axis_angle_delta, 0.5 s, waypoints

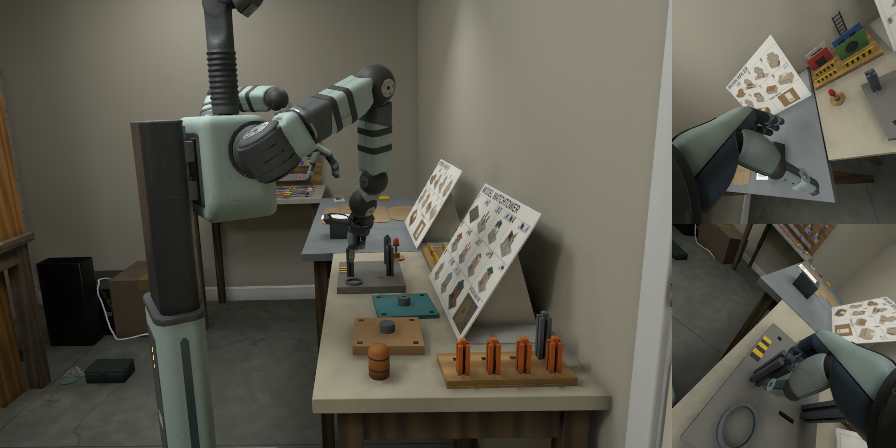R 377 7 875, -11 11 -99, 55 83 3, 16, tips 12 20 105, 13 60 105, 6 37 60, -8 34 53. L 422 255 1073, 0 0 -100, -100 0 0, 81, tips 13 10 103, 18 -89 104, 3 -89 105, -11 -90 102. Base. Camera -286 -1162 1267, 46 86 -22, 88 -47 -4

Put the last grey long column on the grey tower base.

right position: 0.0 -0.7 7.3; rotation: -0.26 -0.42 -0.87 0.6; gripper: 1.8; thumb: 0.0 -0.2 0.0; index: 0.0 0.0 0.0; middle: 0.0 0.0 0.2; ring: 0.0 0.0 0.2
left position: 0.0 0.0 0.0
base: 0.0 0.0 0.0
